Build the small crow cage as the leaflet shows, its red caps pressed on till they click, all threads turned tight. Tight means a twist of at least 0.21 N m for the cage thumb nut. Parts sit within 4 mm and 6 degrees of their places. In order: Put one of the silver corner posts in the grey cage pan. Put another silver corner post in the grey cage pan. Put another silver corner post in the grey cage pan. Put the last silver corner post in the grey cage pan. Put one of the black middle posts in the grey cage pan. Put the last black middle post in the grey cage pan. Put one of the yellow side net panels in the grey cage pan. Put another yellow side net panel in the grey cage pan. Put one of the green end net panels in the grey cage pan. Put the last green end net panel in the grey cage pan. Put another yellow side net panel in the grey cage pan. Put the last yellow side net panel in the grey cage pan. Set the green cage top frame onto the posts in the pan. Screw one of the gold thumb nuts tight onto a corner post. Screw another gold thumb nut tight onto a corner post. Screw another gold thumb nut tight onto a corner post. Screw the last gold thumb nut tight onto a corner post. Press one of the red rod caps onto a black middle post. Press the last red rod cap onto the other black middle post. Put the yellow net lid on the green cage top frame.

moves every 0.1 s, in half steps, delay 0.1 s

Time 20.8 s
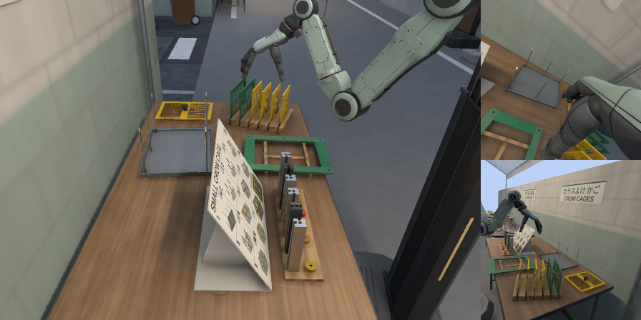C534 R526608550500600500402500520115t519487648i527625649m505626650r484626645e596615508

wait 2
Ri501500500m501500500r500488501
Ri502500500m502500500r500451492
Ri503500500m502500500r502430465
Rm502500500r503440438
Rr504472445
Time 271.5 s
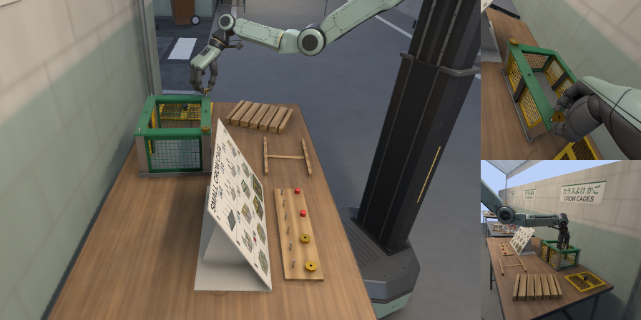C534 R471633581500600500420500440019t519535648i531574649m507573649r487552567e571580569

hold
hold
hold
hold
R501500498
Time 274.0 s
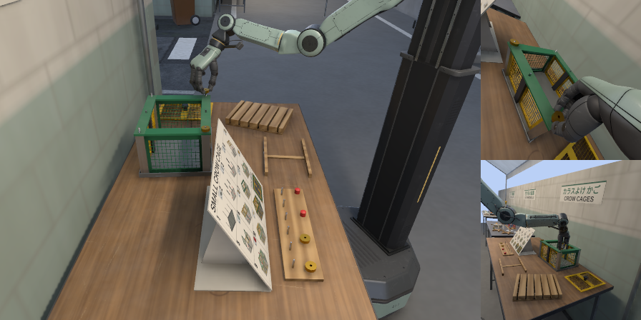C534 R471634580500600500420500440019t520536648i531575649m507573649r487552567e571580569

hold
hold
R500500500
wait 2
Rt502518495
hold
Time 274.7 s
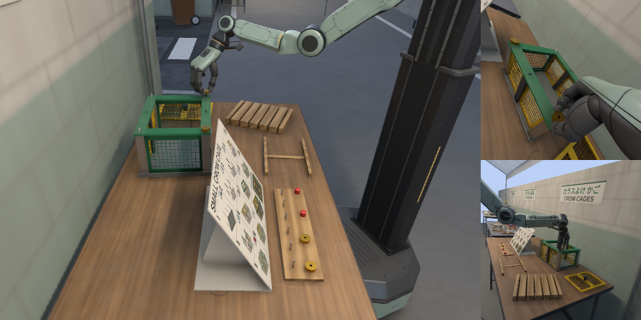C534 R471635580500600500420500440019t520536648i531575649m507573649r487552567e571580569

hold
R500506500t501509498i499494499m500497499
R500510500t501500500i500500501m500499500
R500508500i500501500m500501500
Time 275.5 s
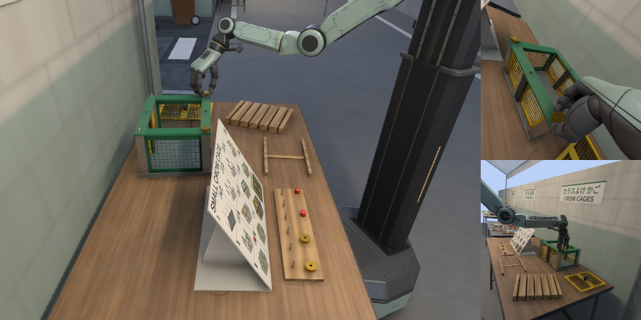C534 R471637580500600500420500440023t520533649i531577650m507574649r487552567e571580569

Rt500493500i499508500m500511500r500498505
R495498496497500505500t500495500i499506500m501508500r500497508
R492496489495500511500t500499500m501504500r500497508
R495498473r500499506
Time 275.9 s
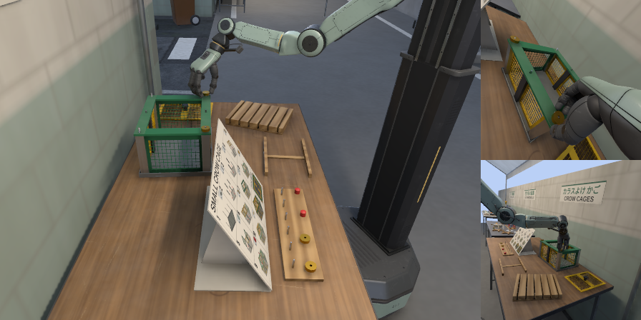C534 R470637580499600499420498440037t519528649i531584650m507584649r487550572e572581569

R497500461r500500504
R483500456r500500503
R466500464t502508499
R453500486t500512498
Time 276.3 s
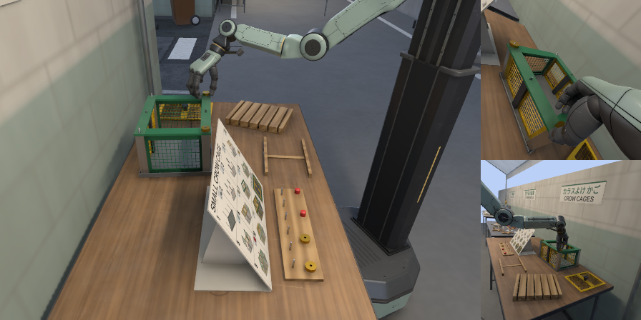C534 R469636574496600497420495441045t520520650i530584650m508584649r487549579e573583566

R452500512499500502500t496512498
R467498535t493507499
R491498547t493502500
R518498542t496499500
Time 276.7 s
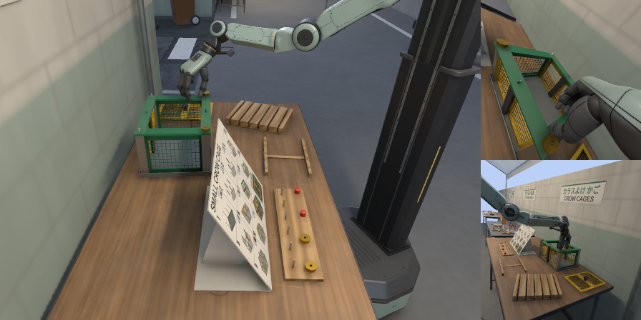C534 R460637574496600497420495441031t520534648i530584650m508584649r487549580e565574568

R535498528t498496500
R542500509t501494501
R541502489t504492502
R529502467t506493502
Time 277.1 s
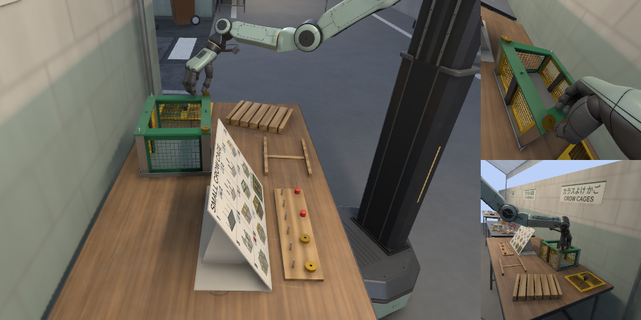C534 R466636581495600497420494441032t514534647i530584650m508584649r487549580e569578570

R511502454t508497501
R487500454t508501500
R465500463t506505500
R453500486t502508499
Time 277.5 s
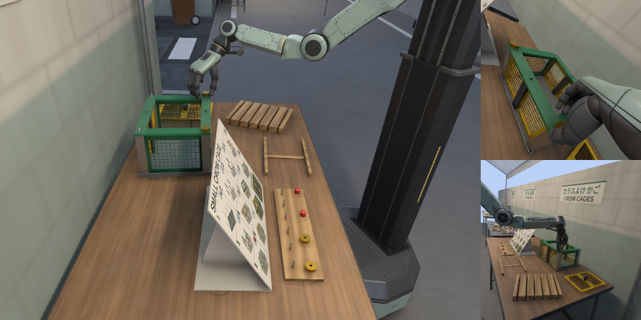C534 R469636574495600497420494441045t521521649i530584650m508584649r487549580e573583566

R454500509t498510499
R467498531t494509499
R487498545t492503499
R514500545t492499500
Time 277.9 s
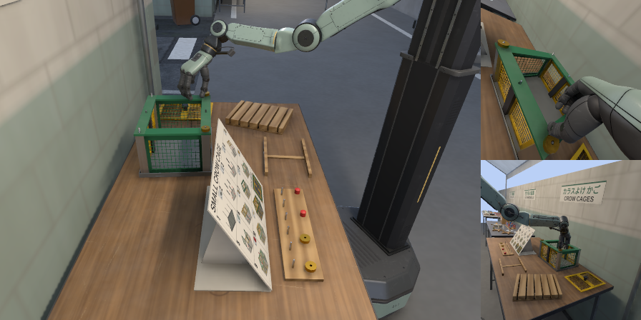C534 R461636573496600497420495441032t527533648i530584650m508584649r487549580e565574568

R534502536t493494501
R545502513t496490502
R545502489t499489502
R529502467t503491501
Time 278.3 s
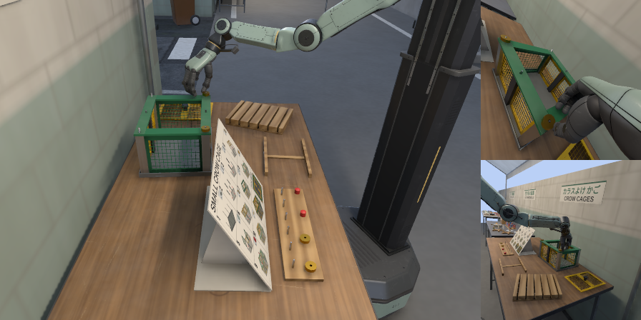C534 R466636581495600497420494441031t514534648i530584650m508584649r487549580e569578570

R508502455t506496501
R484500455t507500500
R466502464t506505500
R454500484t503510499
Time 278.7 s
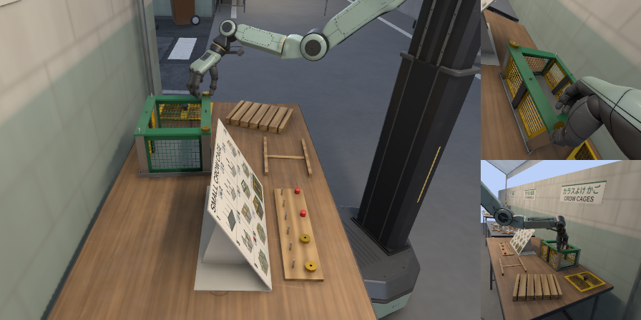C534 R469636574495600497420494441048t518518649i530584650m508584649r487549580e573583566

R452498508t498514499
R465500530t494513499
R484498548t492510499
R513500546t490502499
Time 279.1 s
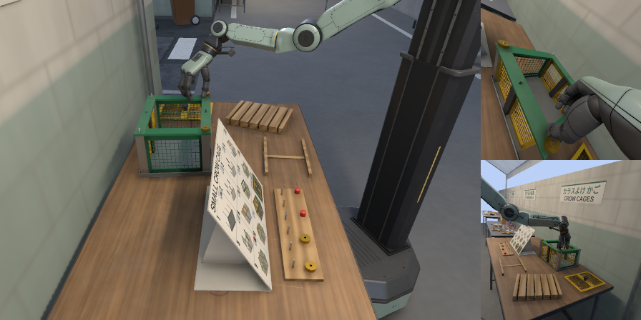C534 R461637573496600497419495441033t527532648i530584650m508584649r487549580e565574568

R534500536t492497500
R545502513t494492501
R544502488t498490502
R530502466t502490502
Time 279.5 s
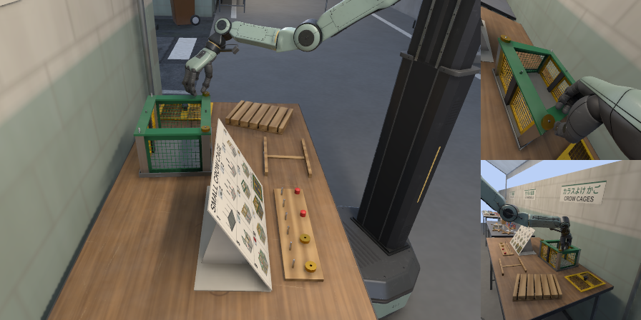C534 R466636581495600497420494441028t514537647i530584650m508584649r487549580e569578570

R511502454t506494502
R486502455t509499501
R465502463t509505500
R451502481t506511499
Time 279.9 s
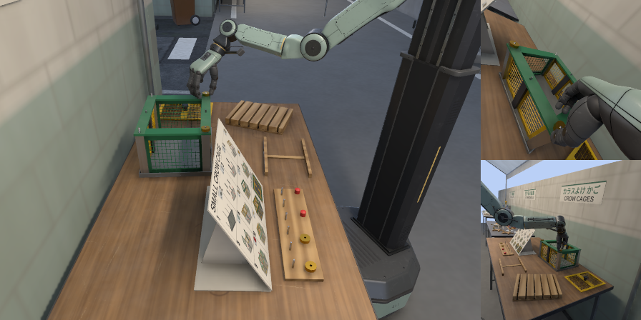C534 R469636574495600497420494441048t516517650i530584650m508584649r487549580e573583566

R451500505t500515499
R465500530t495514499
R484498548t493511499
R513498546t491503499
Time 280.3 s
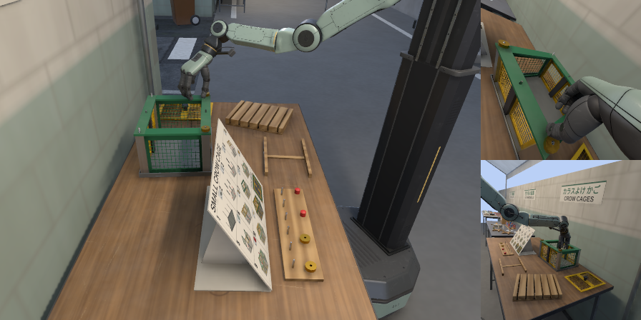C534 R461637573496600497420495441034t527532649i530584650m508584649r487549580e565574568

R534500536t492497500
R545502513t494492501
R545502490t498489502
R534504490503500493500t503489502
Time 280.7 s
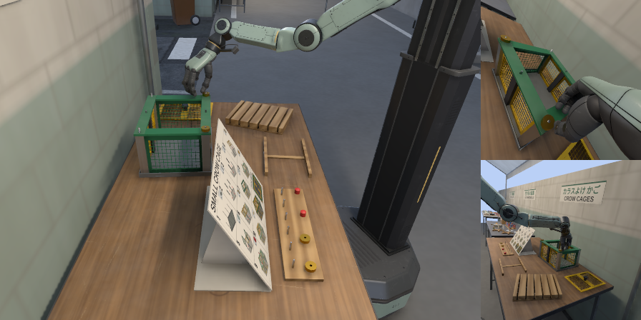C534 R466636581495600497420494441027t514538647i530584650m508584649r487549580e569578570

R521508497508500488500t507492502
R506504501t505496501
Rt503500500
hold
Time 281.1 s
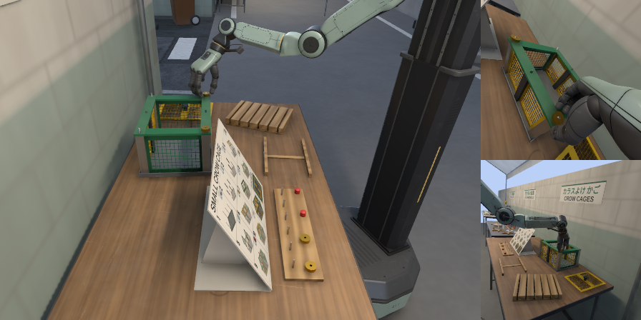C534 R471637580499600501419500441039t518526649i530584650m508584649r487549580e572581569

hold
Rt500501500
hold
hold
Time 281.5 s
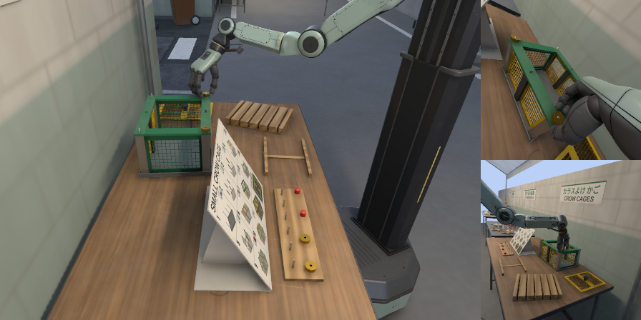C534 R471637580500600500420500441037t519528649i530584650m508584649r487549580e572581569

hold
R495498496496500505500
R490496488491500509500
R494498475
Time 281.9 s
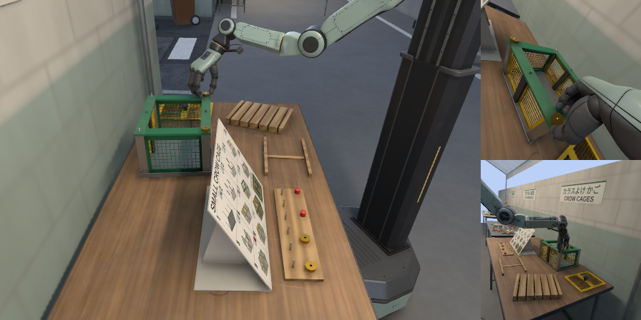C534 R470637579497600498420497441037t519528649i530584650m508584649r487549580e572581569

R497498461
R483500456t502505499
R466500464t502509499
R454500484t499512498
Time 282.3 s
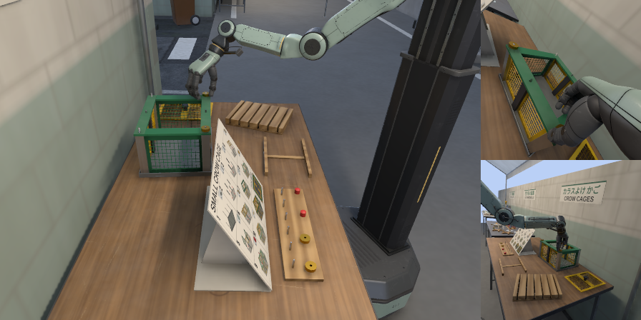C534 R468637572496600497420495441045t522520650i530584650m508584649r487549580e572583566

R453500510t497512498
R469498536t495507499
R491498547t498501500
R515498547t499496501
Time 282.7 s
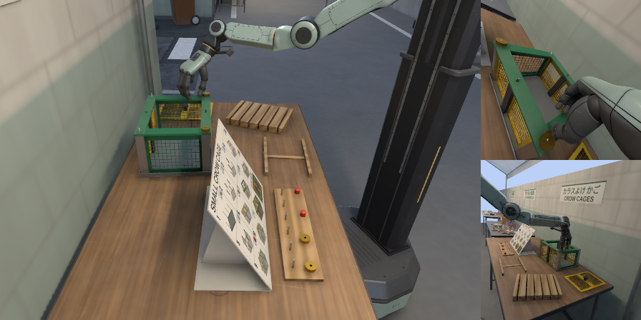C534 R460637575496600496420495441031t519534648i530584650m508584649r487549580e564573568

R534498541t500495501
R548500516t501494501
R549500490
R534502485504500495500t500499500
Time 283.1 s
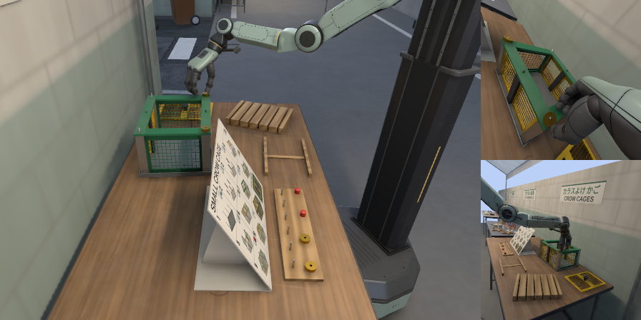C534 R468636582495600497420494441037t519529649i530584650m508584649r487549580e569577571

R512504490507500490500
R498502495504500491500
hold
R500500500
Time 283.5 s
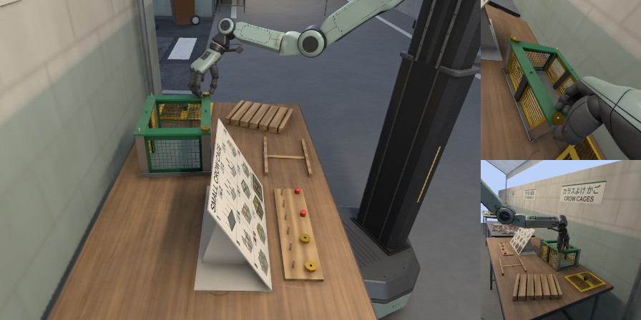C534 R471637580500600500419500441037t519528649i530584650m508584649r487549580e571581569

hold
hold
hold
hold
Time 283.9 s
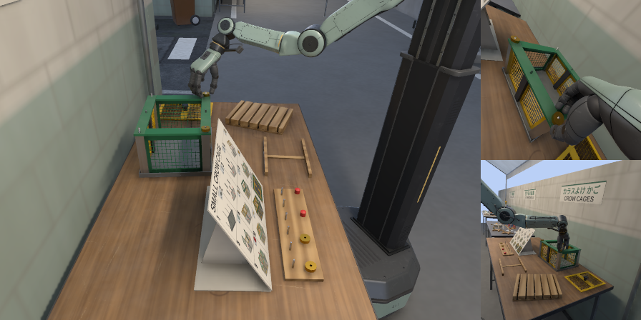C534 R471637580500600500419500441037t519528649i530584650m508584649r487549580e571581569

Rt500501500
Rt500504500i500496500m500496500
Rt500505500
Ri500496500m500496500
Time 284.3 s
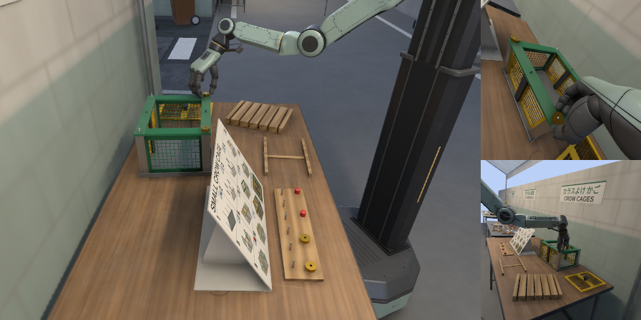C534 R471637580500600500419500441033t519530649i530582650m508582649r487549580e571581569

Rt500504500i500496500m500496500
Rt500499500i500496500m500496500
Ri500496500m500496500
Ri500496500m500496500
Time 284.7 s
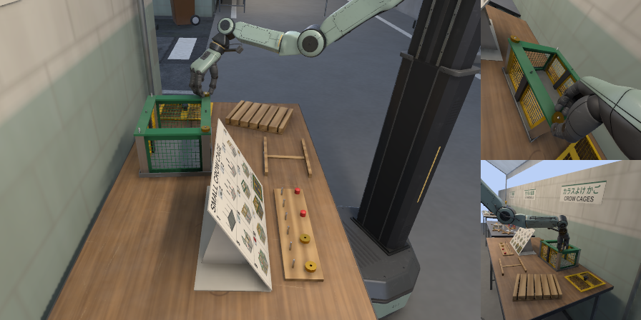C534 R471637580500600500419500441026t519532649i530577650m508577649r487549580e571581569

Ri500495500m500496500
Ri501500500m500496500
Ri500501500m500496500
Rt500504499i500497499m500499499
Rt501513497i499492498m500496498r500500497
Rt501514497m500495497r500500496
Rt501513497i499493498m499494498
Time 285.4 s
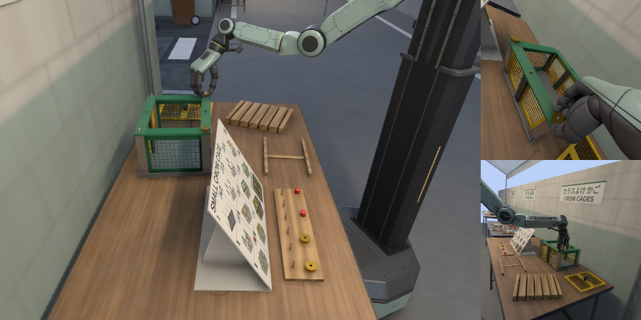C534 R471637580500600500420500441022t519533648i531574650m508573649r487549579e571581569

R500500500502514501500t502515496i498492497m499493497r500500497
R500500500502532501500t502516496i498491497r500500497
R500498500500546500500t502518495i498490497m500493497r500500497
R500500500500554500500r500500497
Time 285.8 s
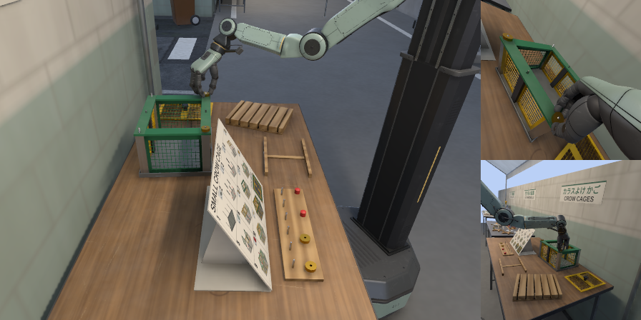C534 R471637580500600500413500450020t519534648i531574650m508572649r487549574e574584567

R500500500502558501500t503519495m500492497r500501497
R501500498502558501500t503521494i498488496m500491496r500501497
R501500498500558500500t504524493i498487496m499490496r500501497
R501500498500558500500
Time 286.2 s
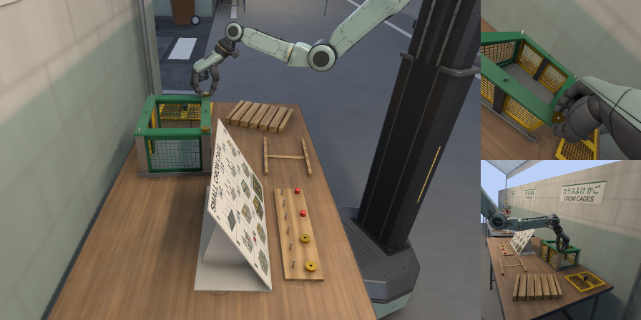C534 R471637580500600500400500491020t518534648i531574650m508572649r487549571e581592560

R500500500500560500500r500501498
R501500498500560500500r499502499
R501500498503558499500t505522493i498488496
R500500500501558498500r500501499
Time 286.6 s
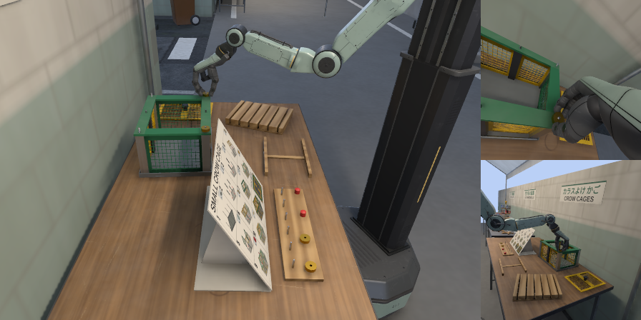C534 R471637580500600499407500536019t517535648i531573650m507573649r487551568e583595554

R500500500501560498500t506523493i497487496
R500500500501560498500
R500500500501558498500
R500500500501560498500
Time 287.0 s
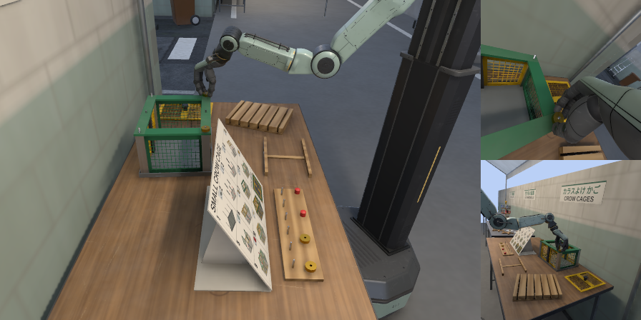C534 R471637580500600500431500573019t517535648i531573650m507573649r486552567e579593549

R500500500501560498500
R500500500501558498500
R500500500501554498500
R500500500500546500500
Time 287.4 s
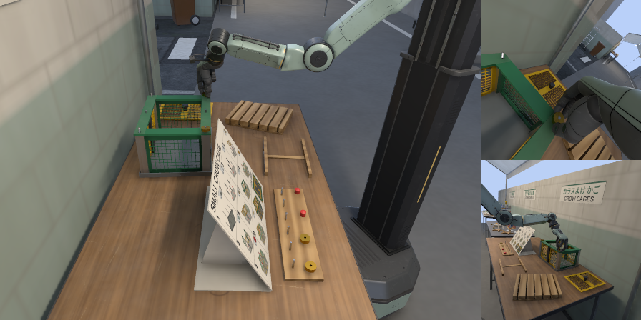C534 R471637580500600500470500595019t516535648i530573650m507573649r487552567e570585545

R502500501500528500500t509523493m500489495
hold
Rt511524493
R502500501498502499500
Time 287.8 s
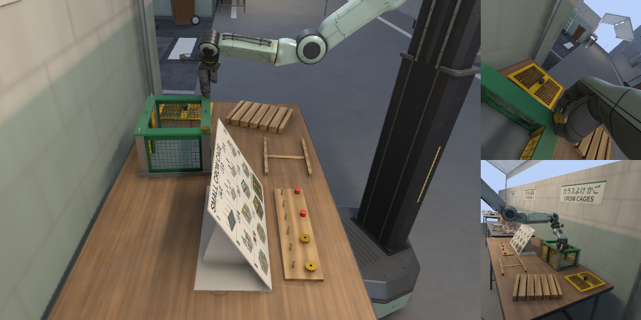C534 R471637580500600500491500600019t515535648i530572650m508573650r487552567e564579544

hold
hold
Rt512524493
hold
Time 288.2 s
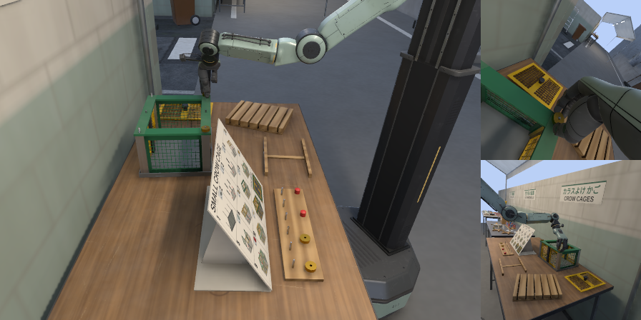C534 R471637580500600500491500600019t515535648i530572650m508573649r487552567e564579545

hold
R500498500t507515496i499492497m499493497
R500496500t501503500i500499500m500499500
Rt499500500i500501500m500501500
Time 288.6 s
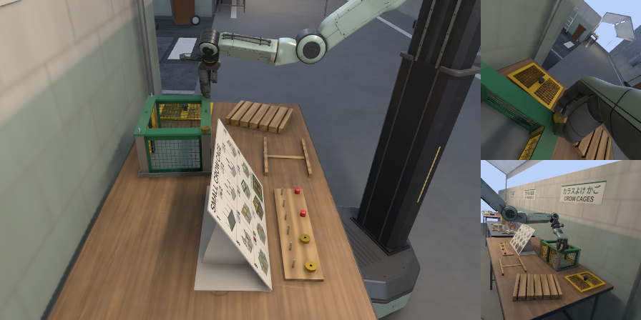C534 R471637580500600500491500600020t516534648i531573650m508573649r487552567e564579545

Rt500499500
Ri499501500m500501500
R500498500500498500500t501500500m500501500
R500500500502480501500t501497500i500504500m500504500
R500500500502460501500t503493500i500511500m500508500r500498505
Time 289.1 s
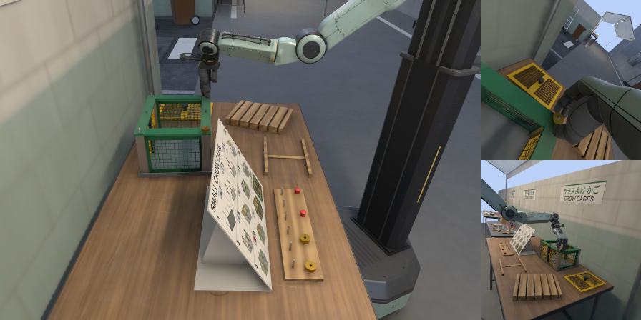C534 R471637580500600500491500600024t515532648i530575650m508575650r487552567e564579545

R500500500500444500500t504493500i500510500m500508500r500498506
R500498500500434500500t503497500i500506500r500499506
R502500501500432500500t501502500r500499507
R502500501500432500500r500499506
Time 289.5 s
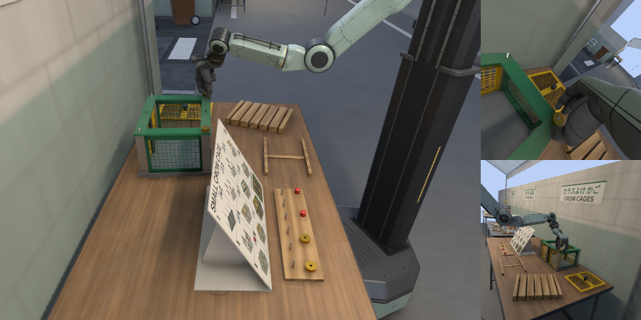C534 R471636580501600500453500588040t519525649i530585650m508584650r487550573e574589546

R500500500499432502500t500502500r500499505
R500500500499432502500
R500500500499434502500
R500500500499436502500
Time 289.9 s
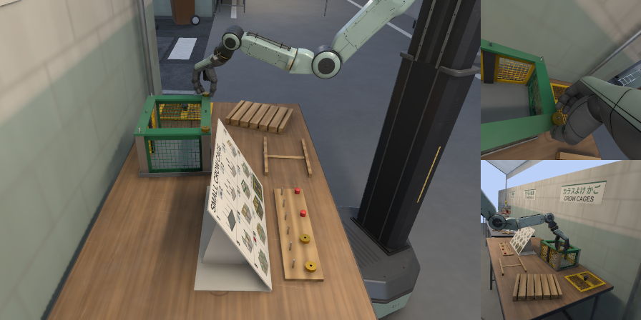C534 R471636580501600501415500553038t519528649i530585650m508584650r487549579e582594551

R500500500497442501500
R500500500498448499500
R500500500498466499500
R500500500497486501500
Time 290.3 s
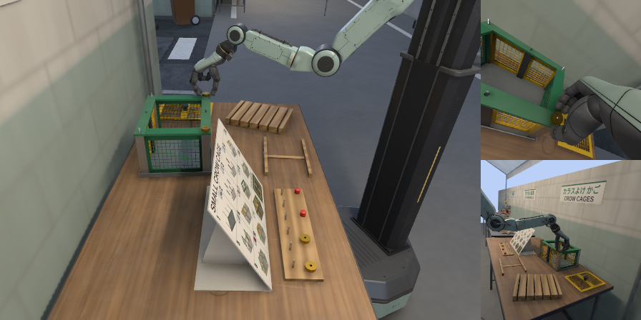C534 R471637580500600501401500511037t519528649i530585650m508584650r487549579e583594557

hold
hold
hold
hold
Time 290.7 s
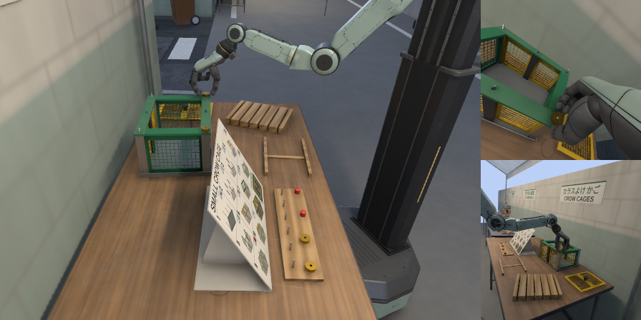C534 R471637580500600500400500504037t519528649i530585650m508584650r487549579e582593558

hold
Rt501502500i500496500m500497500
Rt501505500i500494500m500495500
Ri500494500m500495500
Rt500504500i500493500m500495500
Rt500504500i500494500m500495500
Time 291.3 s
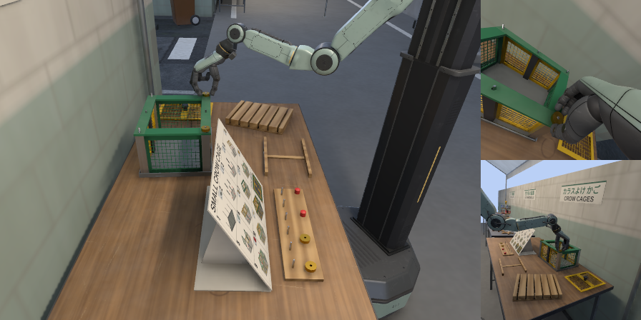C534 R471637580500600500400500505029t520532649i530579650m508580650r487549579e582593558

Rt500499500i500493500m500495500
Ri500498499m500495500
Rt500502500i500496499m500499500
Rt501514497i499493498m500496498r500500498
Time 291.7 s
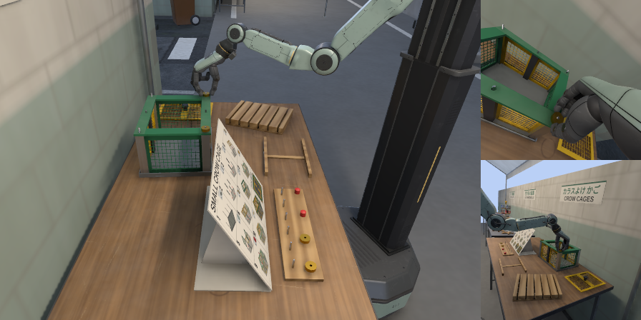C534 R471636580499600500400499505024t520531649i531575651m508575650r487549579e582593558

Rt502523494i498489497m500492496r500500496
R500500500500506500500t501519495
R500502500501522498500t501518495i498489497r500500497
R498502499501538498500r500500497
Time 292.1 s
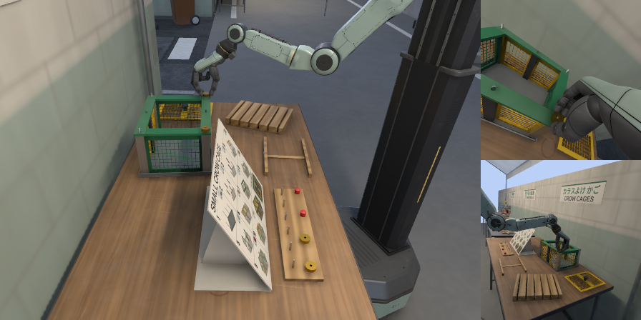C534 R471637580500600500400500506021t520534649i531574651m508574650r487549576e583593558

R500502500500550500500m499492497r500500497
R500502500500558500500t505521494i498489496m499491496r500501497
R499502502501560498500t508523493i498488496m499490496r500501497
R501502503503558499500t510525492i497487495m499488495r500501497
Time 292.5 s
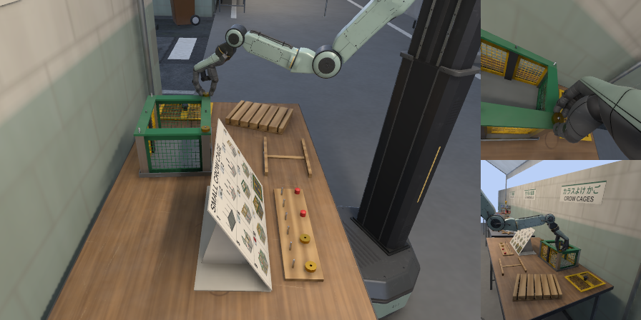C534 R471637580500600499409500541019t514535648i531572650m508574650r487549572e583595553

R501502503502552501500t512525492r500501497
R500502504500542500500r500501497
Rt514525493r500501498
R501500503501508498500
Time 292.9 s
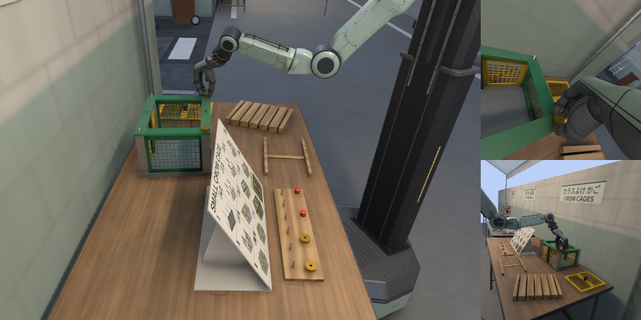C534 R471637580500600500430500572017t513536648i532571650m507574649r487551569e579593549

Rt515525492r500501499
R502502505
Rt516525492
hold
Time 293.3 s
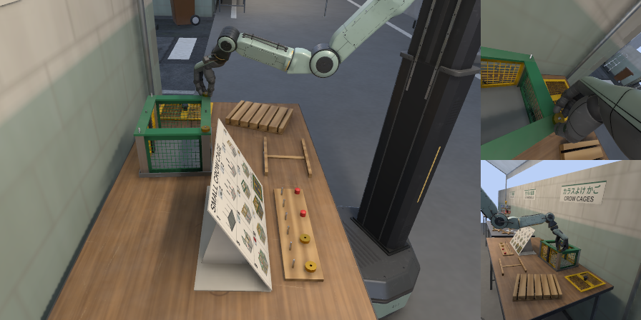C534 R471637580500600500432500574017t513536648i532571650m507574650r487552567e578592548

Rt516525492
hold
Rt516526492
hold
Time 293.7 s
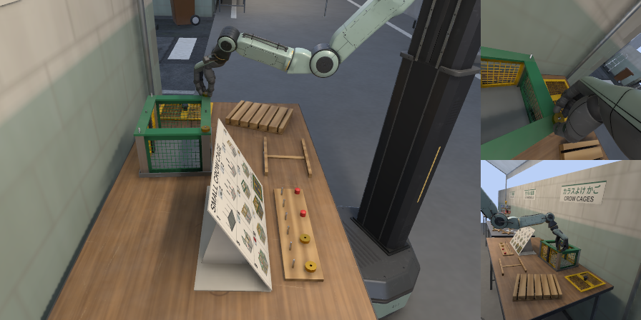C534 R471637580500600500432500574018t515536648i532571650m507574650r487552567e578592548

R500502504500506500500
R500502504500516500500
R502502505500528500500
R502502505500538500500
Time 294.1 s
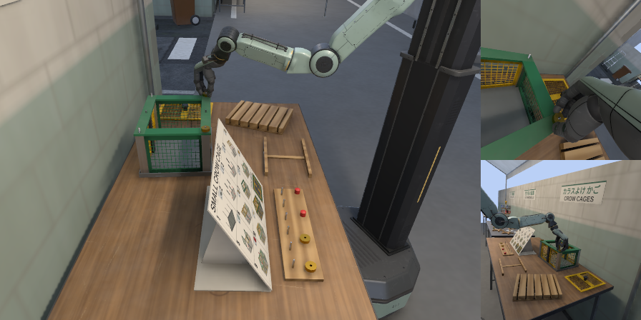C534 R471637580500600500436500577018t517535648i532571650m507574650r487552567e578592548

R502502505500540500500t515526491i496487495
R503502504500538500500
R503500504500530500500
R503502504501518498500
